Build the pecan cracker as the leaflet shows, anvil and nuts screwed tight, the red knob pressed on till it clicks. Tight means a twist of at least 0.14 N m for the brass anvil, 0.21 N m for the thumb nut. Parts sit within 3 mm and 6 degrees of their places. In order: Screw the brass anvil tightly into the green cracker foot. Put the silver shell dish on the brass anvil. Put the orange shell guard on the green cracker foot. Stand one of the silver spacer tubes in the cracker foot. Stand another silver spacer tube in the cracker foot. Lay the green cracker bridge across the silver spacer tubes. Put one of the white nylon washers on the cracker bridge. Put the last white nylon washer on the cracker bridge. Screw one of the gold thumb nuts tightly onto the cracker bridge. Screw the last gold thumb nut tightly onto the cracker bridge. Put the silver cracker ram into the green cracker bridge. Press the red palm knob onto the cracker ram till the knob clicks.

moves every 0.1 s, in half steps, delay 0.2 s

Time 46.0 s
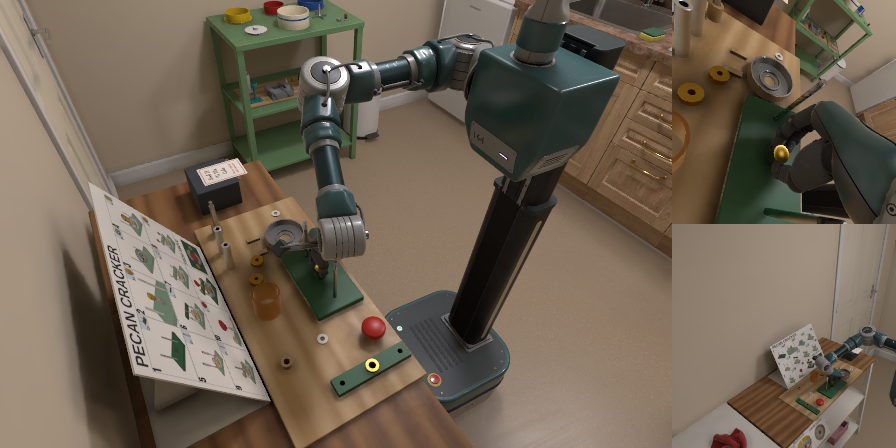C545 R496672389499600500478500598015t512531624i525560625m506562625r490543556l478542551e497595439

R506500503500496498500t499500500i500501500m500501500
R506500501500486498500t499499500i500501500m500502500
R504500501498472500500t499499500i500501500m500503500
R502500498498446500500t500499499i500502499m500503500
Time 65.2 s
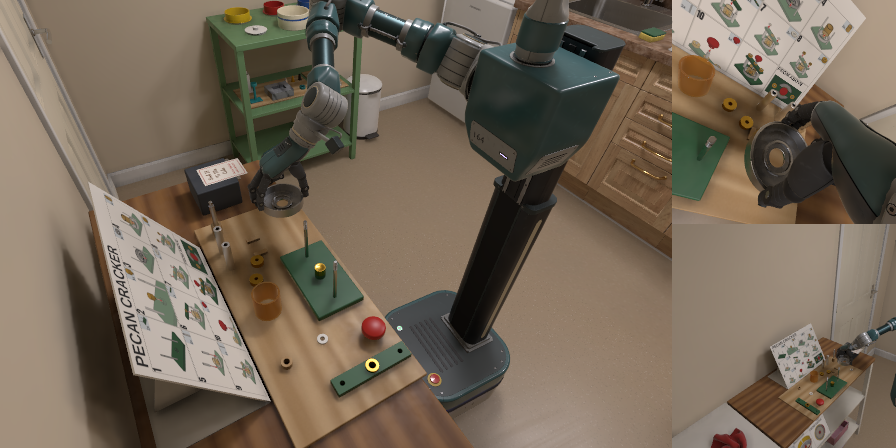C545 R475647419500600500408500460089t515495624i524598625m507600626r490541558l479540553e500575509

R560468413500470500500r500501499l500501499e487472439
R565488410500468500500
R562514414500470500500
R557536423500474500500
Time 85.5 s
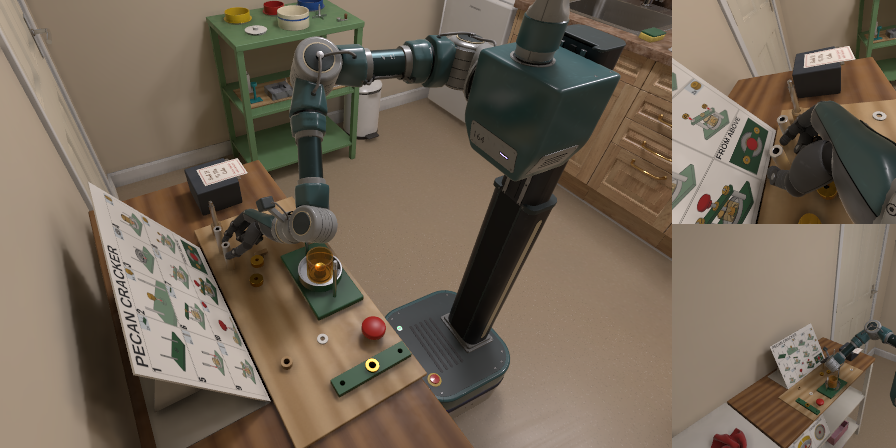C545 R446666398427563473465500594019t515523624i515570625m506544575r490540566l479539559e493590451

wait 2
Rt500505500i500495500
hold
Ri500495500
Rt500504500i500495500
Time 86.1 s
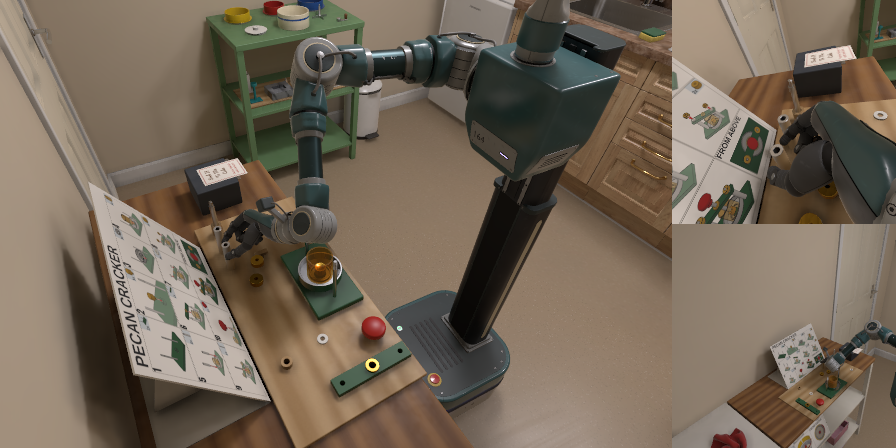C545 R446666398427563473465500594018t515524624i515569626m506544575r490540566l479539559e493590451

Ri500495500
Rt499503500i500494500
Rt500503500i501494500
Rt499500500i500498499
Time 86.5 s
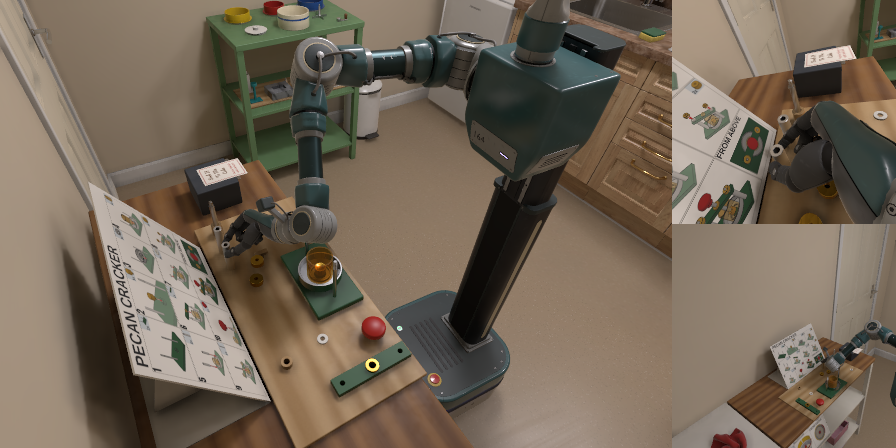C545 R446666398427563473465500594009t515530624i515562626m506544575r490540566l479539559e493590452

Rt501505499i501495498m500500498r500500499l500500499
Rt501507498i501493497m500500497r500500497l501500497
R504486499t501508498i501494498
R504462499i501494498m500500497r500500497
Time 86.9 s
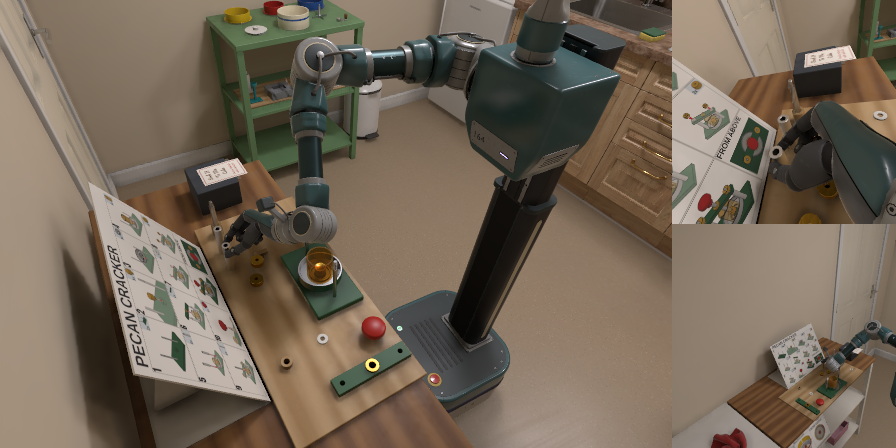C545 R446666398427563473465500594007t515530624i516559625m506544574r490540566l479539559e493590452

R511440496m500500497r500500497l500500498
R524430492500498500500m500500497l500500498
R546434484500492500500m500500497r500500497l500500498
R568442474500488500500
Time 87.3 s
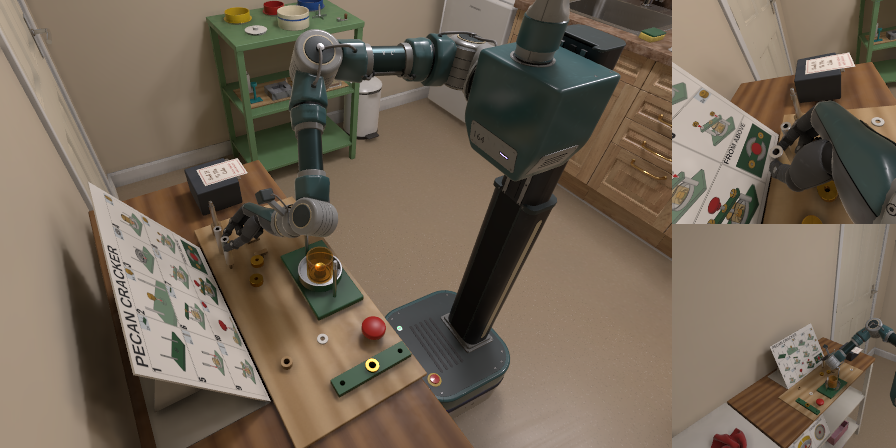C545 R447660397427563473465500594006t515531624i516559625m506544571r490540562l479539556e493586453

R585450469500488500500m500500497r500501498l500501498
R592452464500486500500
R592452464500486500500m500500497
R590452465500486500500r500501499l500501499
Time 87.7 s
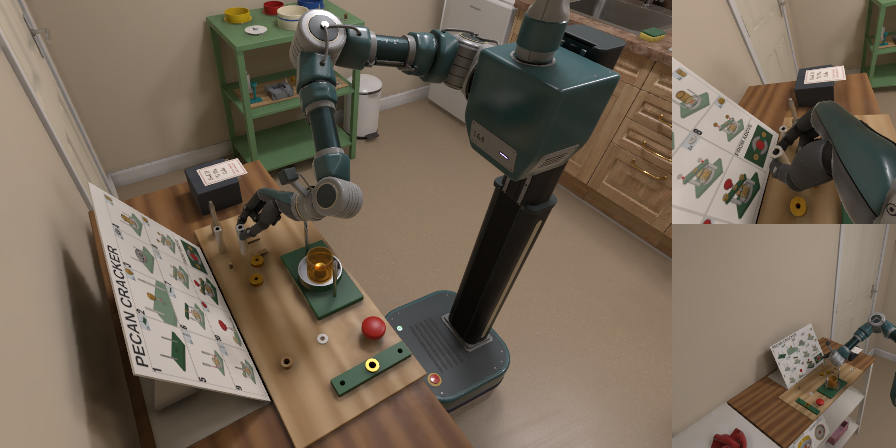C545 R459647393429563468458500591006t515531624i516559625m506544567r490540559l479539554e494578453

R590452465500486500500
R590454465500486500500
R592454466500486500500r499501499e527466462
R592454466500486500500e541446455
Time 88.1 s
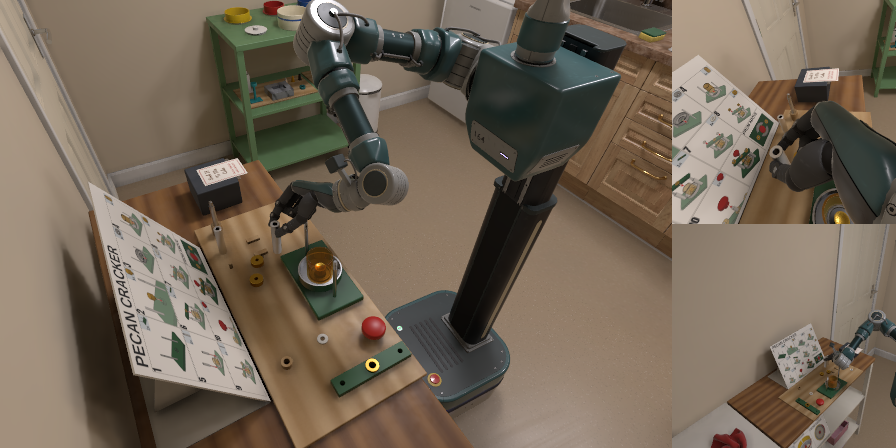C545 R478637386433563460449500586006t515531624i516559625m506544565r490541558l478541552e498571448

R590458465500486500500e547440454
R585470467502486500500e543458453
R565496475502490500500e528488460
R533526488e505522472
